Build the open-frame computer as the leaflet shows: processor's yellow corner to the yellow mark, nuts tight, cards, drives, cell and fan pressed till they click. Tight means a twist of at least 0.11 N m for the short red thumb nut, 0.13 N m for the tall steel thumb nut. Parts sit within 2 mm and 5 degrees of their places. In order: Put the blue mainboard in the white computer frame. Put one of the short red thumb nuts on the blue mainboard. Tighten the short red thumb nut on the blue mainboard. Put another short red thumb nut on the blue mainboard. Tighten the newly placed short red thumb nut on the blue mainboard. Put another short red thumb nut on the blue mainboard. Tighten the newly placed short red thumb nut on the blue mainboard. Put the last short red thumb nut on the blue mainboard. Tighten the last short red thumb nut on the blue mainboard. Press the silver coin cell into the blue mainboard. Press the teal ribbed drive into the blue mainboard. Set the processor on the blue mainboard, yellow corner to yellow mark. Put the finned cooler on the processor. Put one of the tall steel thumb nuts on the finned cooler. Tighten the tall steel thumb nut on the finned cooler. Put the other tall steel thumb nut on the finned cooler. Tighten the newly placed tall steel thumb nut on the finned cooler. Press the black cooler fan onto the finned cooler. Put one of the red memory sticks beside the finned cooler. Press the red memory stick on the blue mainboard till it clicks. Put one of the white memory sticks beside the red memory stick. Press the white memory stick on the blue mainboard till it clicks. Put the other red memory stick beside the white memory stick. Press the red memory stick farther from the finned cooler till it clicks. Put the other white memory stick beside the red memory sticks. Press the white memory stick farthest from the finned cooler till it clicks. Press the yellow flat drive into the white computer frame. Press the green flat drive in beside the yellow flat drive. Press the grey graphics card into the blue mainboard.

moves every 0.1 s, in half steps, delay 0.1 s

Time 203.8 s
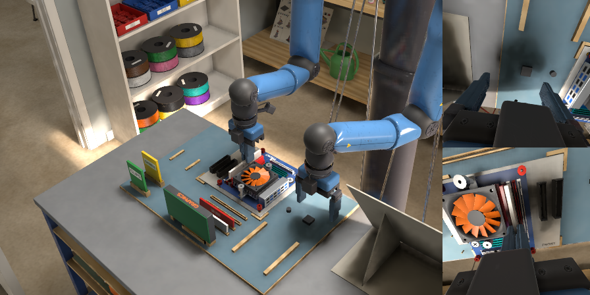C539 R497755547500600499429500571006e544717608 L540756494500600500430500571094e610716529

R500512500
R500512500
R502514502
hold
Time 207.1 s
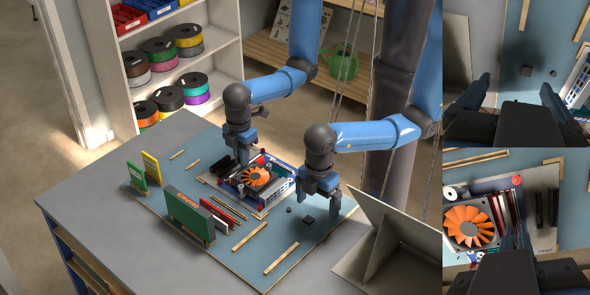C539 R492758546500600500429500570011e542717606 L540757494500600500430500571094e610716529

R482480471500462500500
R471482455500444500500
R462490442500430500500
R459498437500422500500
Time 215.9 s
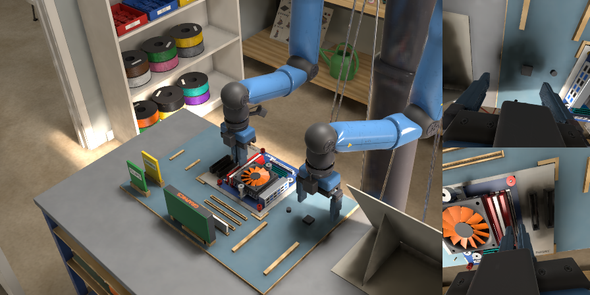C539 R491758548500600499429500571011e542716607 L541756494500600500430500571094e610716529

R498494500502498500503
R494488492502490500500
R490484481500480502500
R479482465500460502500
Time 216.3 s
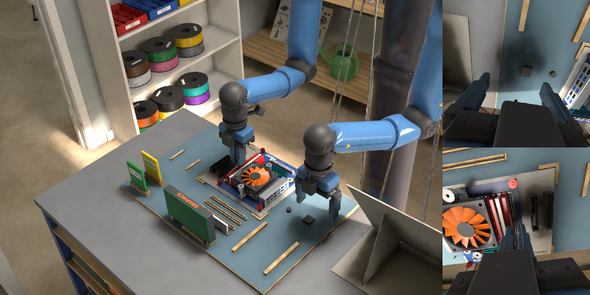C539 R490757547500600500426500567011e541717606 L540756494500600500430500571094e610716528

R467482447500442500500
R457486435500430500500
R455494428500424500500
R455504426500422500500
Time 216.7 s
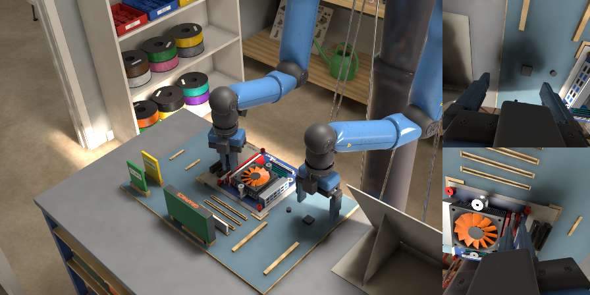C539 R482754535500600500404500527014e533714596 L540756494500600500430500571094e610716529

R455510428500422500500
R454512430500422500500
R456512431498424502500
R458514433498428502500
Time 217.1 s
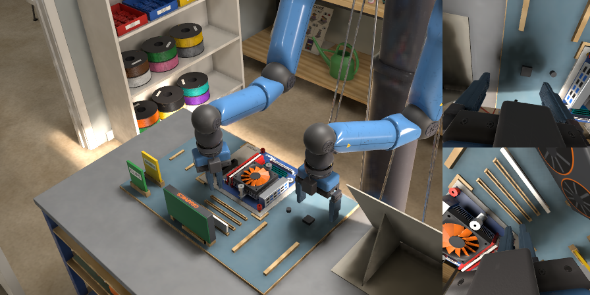C539 R472756519500600501405501468014e522708582 L540756494500600500430500571094e610716529

R462514440498434500500
R473512457500452500500
R483508474500470502500
R492502488498486502500
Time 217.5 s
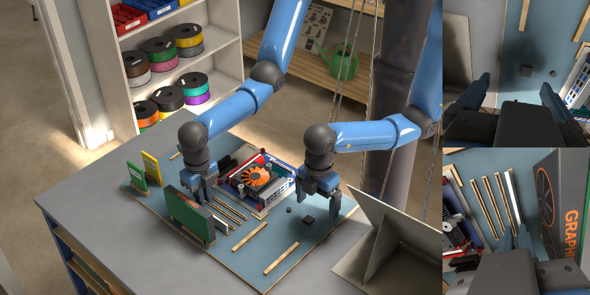C539 R464759508501600501427501431014e514701571 L540756494500600500430500571094e610716529

hold
hold
hold
R508508492
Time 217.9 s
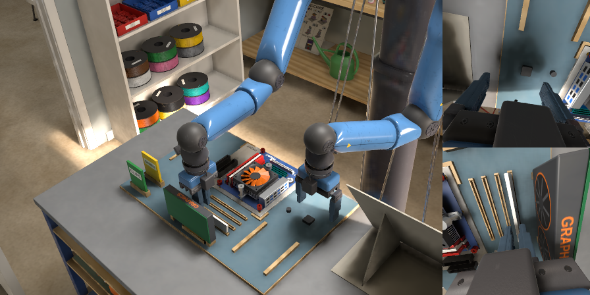C539 R464759507500600500430500429014e513700570 L540756494500600500430500571094e610716529

R516516485
R513520487
R508520492
R502514492
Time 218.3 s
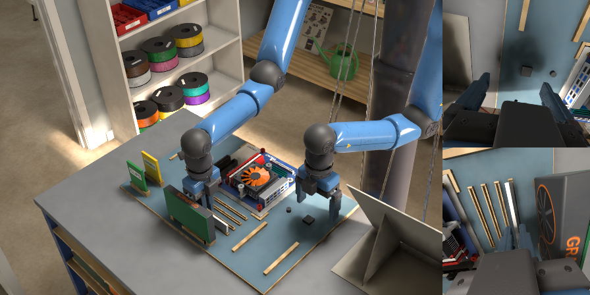C539 R466763504500600500430500429014e514699568 L540756494500600500430500571094e610716529

R495504493
hold
hold
R500500500500500500487
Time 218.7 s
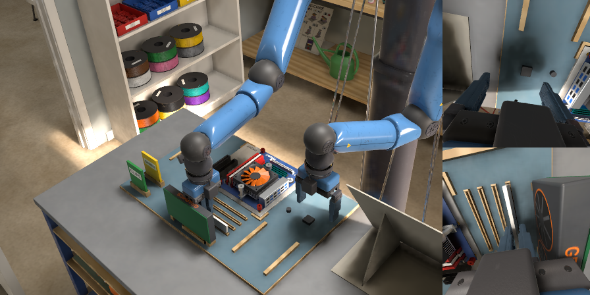C539 R466764503500600500430500429014e513698567 L540756494500600500430500571094e610716529

hold
hold
hold
hold
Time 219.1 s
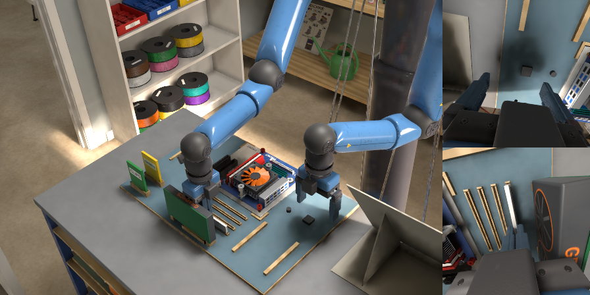C539 R466764503500600500430500429006e513698567 L540756494500600500430500571094e610716529

hold
R500482500
R501468504500504500500
R501464523500516500500
R500466545500532500500
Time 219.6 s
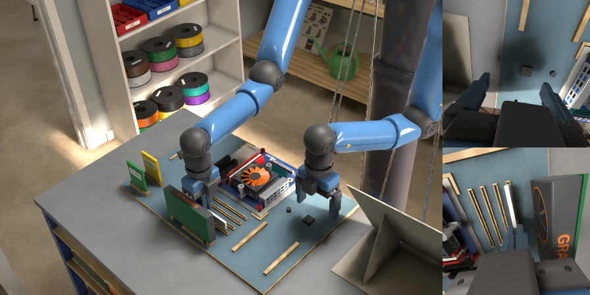C539 R466760504500600500428500431006e514698567 L540756494500600500430500571094e610716529

R503472568500548500500
R506478583500562500500
R513480589500570500500
R523480589500572498500
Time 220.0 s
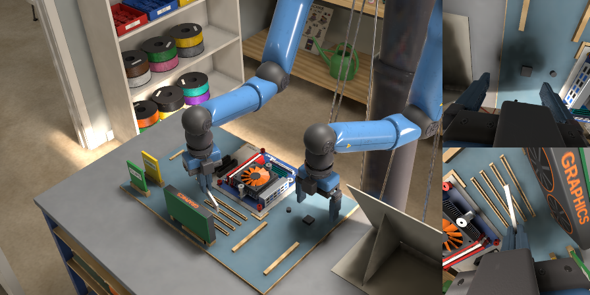C539 R466754517499600499409499458006e518706578 L540756494500600500430500571094e610716529

R535480584502574498500
R545480576502574498500
R557480568498574502500
R566482562493572503500
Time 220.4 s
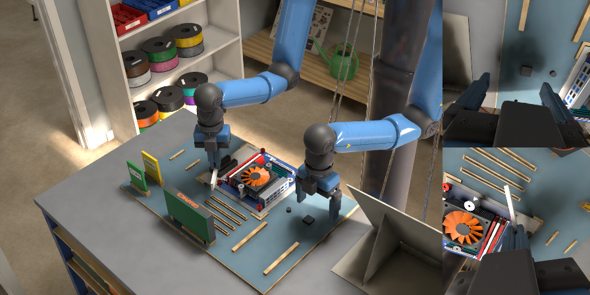C539 R475749537499600499402499520006e527712591 L540756494500600500430500571094e610716529

R571488557493568503500
R569498548496562501500
R554516533501546496500
R534532520506530491500
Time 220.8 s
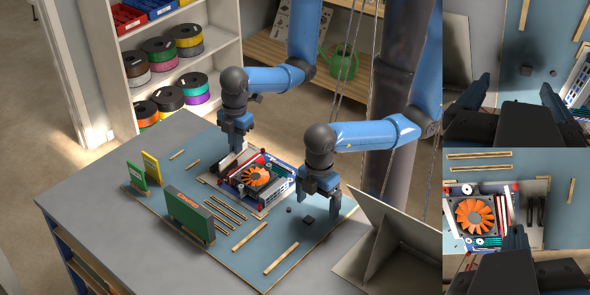C539 R490747548496600496423499564006e541716605 L540756494500600500430500571094e610716529

R515538507506514493500
R504536501503504497500
R500522500
hold
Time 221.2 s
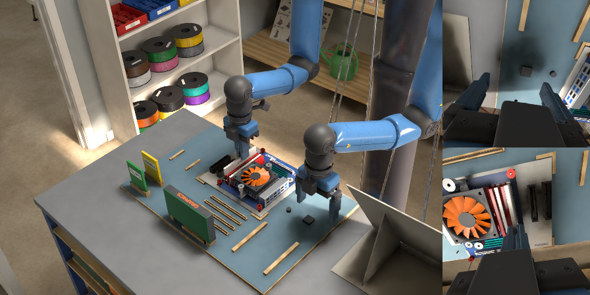C539 R493755550500600500429500571006e544717608 L540756494500600500430500571094e610716529

R502498502500500500500
hold
hold
R500504500
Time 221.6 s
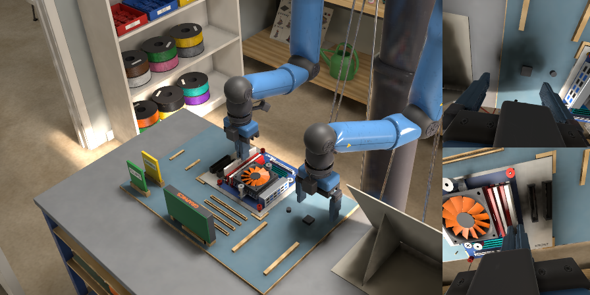C539 R493755550500600500429500571006e544717608 L540756494500600500430500571094e610716529

R502508500
R502510502
R502510502
R502512500
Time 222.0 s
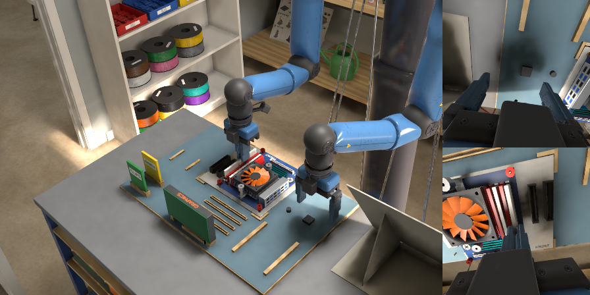C539 R493757550500600500429500571006e544717609 L540756494500600500430500571094e610716529

R502514500
hold
hold
R500502502
R500500502502500498510
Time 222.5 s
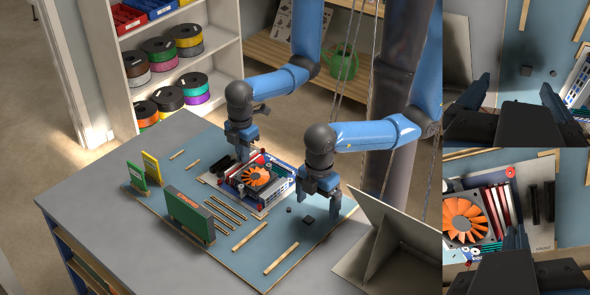C539 R493758550500600499429500571006e545717609 L540756494500600500430500571094e610716529

R500498502502500498505
hold
hold
hold
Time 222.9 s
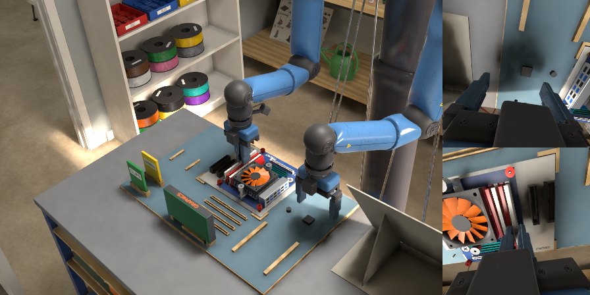C539 R493758550500600500429500571011e544717609 L540756494500600500430500571094e610716529

hold
hold
R500490500
R498482500
R488484499
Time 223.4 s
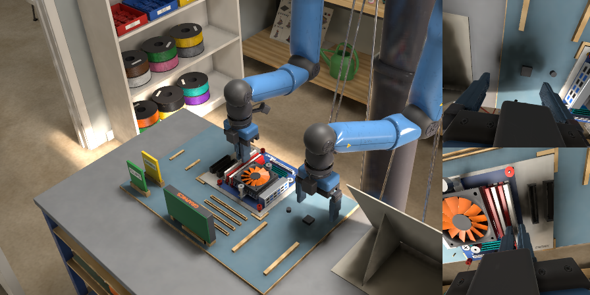C539 R493757550500600500429500571011e544717609 L540756494500600500430500571094e610716529

R478492499
R480502500
R488510499
R496514499
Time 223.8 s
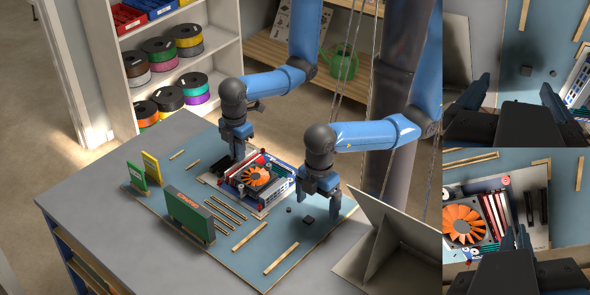C539 R490755550500600500429500571011e542717607 L540756494500600500430500571094e610716529

R500514500
R500516500
R500522500
R500524500
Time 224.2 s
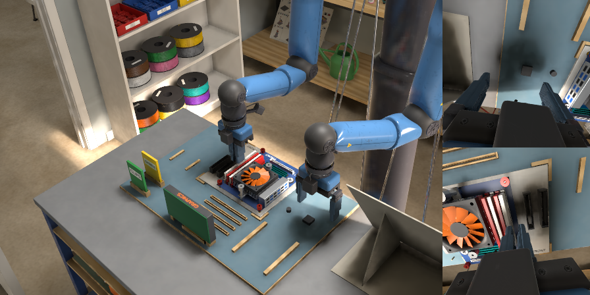C539 R489758550500600500429500571010e542716607 L540756494500600500430500571094e610716529

R500522500
R500522502
hold
hold
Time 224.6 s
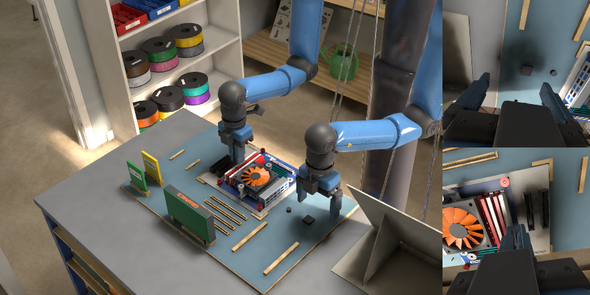C539 R489758550500600499429501571010e542716607 L541756494500600500430500571094e610716529

R500508500
R498494500502500500508
R490486500502506500500
R478480499500516502500
R455476498500532502500
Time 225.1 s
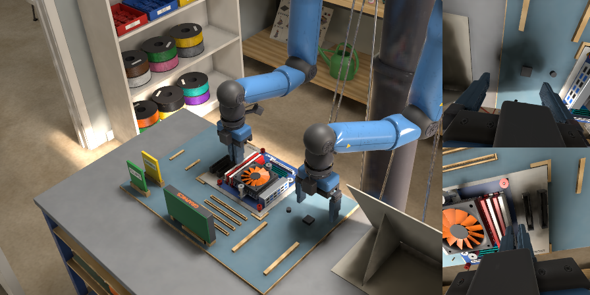C539 R488757550501600500431500572014e541717606 L540756494500600500430500571094e610716529

R435470498500548500500
R418468498500558500500
R409468496500562500500
R407470496500564500500
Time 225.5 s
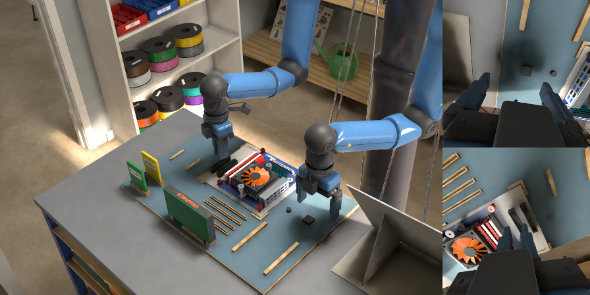C539 R475751549500600500458500591018e533715599 L540756494500600500430500571094e610716529

R407472496500566500500
R407476496502566500500
R406480497502566502500
R406486497500566502500
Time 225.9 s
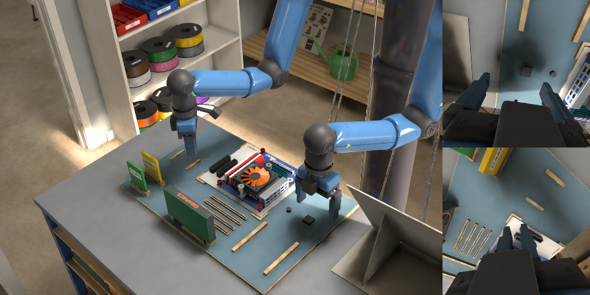C539 R454745549501600500507500600018e517709591 L540756494500600500430500571094e610716529

R407490496500566502500
R413494497500562500500
R423496497500554500500
R445498498500538502500
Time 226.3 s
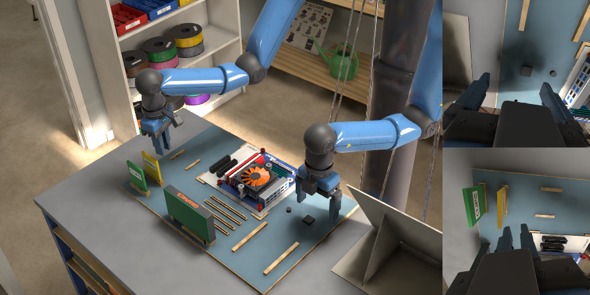C539 R433743548501600500554499584018e501701586 L540756494500600500430500571094e610716529

R467498499500524502500
R486500499500512502500
hold
hold
